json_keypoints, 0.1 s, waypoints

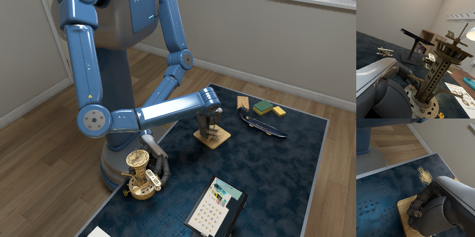R 554 -105 44, 12 -14 -98, -35 92 -18, 0, tips 21 55 176, 34 74 179, 8 76 177, -14 61 79, -31 60 73. L 461 -470 40, 14 -86 -49, -99 -11 -9, 86, tips 22 -4 177, 34 -95 178, 10 -127 178, -14 -61 80, -31 -59 73. Camera 895 -916 932, -38 63 -67, 86 51 -1
{"right": {"points": [539.9, -87.7, 161.7, 557.7, -113.9, 45.5, 550.6, -95.5, 42.0], "thumb": [21.2, 54.8, 176.3], "index": [34.2, 74.5, 178.5], "middle": [8.3, 75.8, 177.2], "ring": [-14.2, 61.2, 79.4], "little": [-31.3, 59.6, 72.5]}, "left": {"points": [443.8, -366.8, 99.1, 408.1, -475.8, 35.4, 513.0, -464.2, 44.9], "thumb": [22.0, -3.8, 176.6], "index": [34.1, -95.4, 178.4], "middle": [9.9, -126.9, 177.9], "ring": [-14.1, -61.2, 79.5], "little": [-31.2, -59.4, 72.6]}}

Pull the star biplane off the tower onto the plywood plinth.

{"right": {"points": [540.1, -87.7, 161.2, 565.2, -133.0, 48.6, 543.5, -76.5, 37.9], "thumb": [21.1, 36.7, 176.6], "index": [32.9, 100.9, 177.1], "middle": [9.3, 102.6, 177.2], "ring": [-14.1, 58.2, 88.8], "little": [-30.0, 55.5, 81.2]}, "left": {"points": [443.9, -367.1, 98.7, 415.3, -475.5, 36.0, 506.2, -464.7, 43.1], "thumb": [22.6, -20.8, 176.8], "index": [32.7, -85.1, 175.2], "middle": [10.2, -120.5, 177.6], "ring": [-14.3, -61.6, 79.2], "little": [-30.3, -58.4, 73.3]}}
